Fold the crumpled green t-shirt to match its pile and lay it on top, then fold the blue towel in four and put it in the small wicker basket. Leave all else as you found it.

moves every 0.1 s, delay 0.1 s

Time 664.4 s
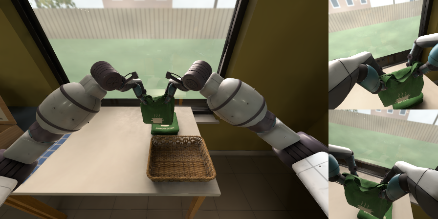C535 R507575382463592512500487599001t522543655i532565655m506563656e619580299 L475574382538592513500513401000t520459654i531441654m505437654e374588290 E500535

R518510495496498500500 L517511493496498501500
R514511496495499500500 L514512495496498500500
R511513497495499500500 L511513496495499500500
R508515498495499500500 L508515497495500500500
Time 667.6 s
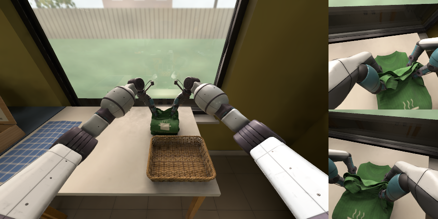C535 R516620410458572445498560580001t521543655i531564655m506563656e587579315 L484619410546571447502440420000t519460654i531442653m506437653e415586313 E500535

hold
hold
hold
hold
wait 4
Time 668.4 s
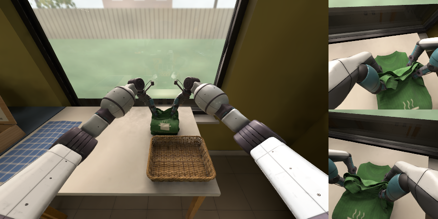C535 R516620411458572445498560580001t521543655i531564655m506563656e588579315 L484619410546572448502440420000t519460654i531442653m506437653e414586313 E500535

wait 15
R500504504 L499503504
R500508507499500500500 L499507507499500500500
R500509508 L499509508
R500508507499500500500 L499509507499500500500
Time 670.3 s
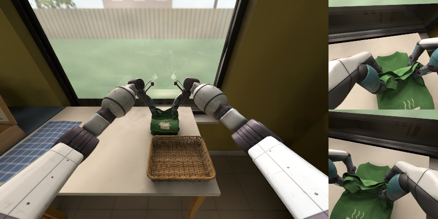C535 R516622413458571444498561579001t521543655i531564655m506563656e585579317 L484621412546571447502439421000t519460654i531442653m506437653e417585314 E500535

R501505504 L499506504
hold
hold
hold
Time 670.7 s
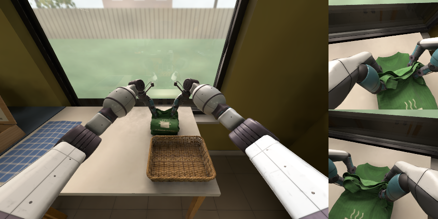C535 R516624414457571444498561579001t521543655i531564655m506563656e583578317 L484623413546571446502439421000t519460654i531442653m506437653e418585315 E500535

hold
hold
R500500502502499500500 L500499501501501501500i497514494m501507497
R500499503503499499500t502522492i498493496m500498497 L500499503503501501500t504478493i498504498m501499499
R500498503504500499500t501501498i498510500m500514499 L500499503505500501500t503498497i498487501m500488500
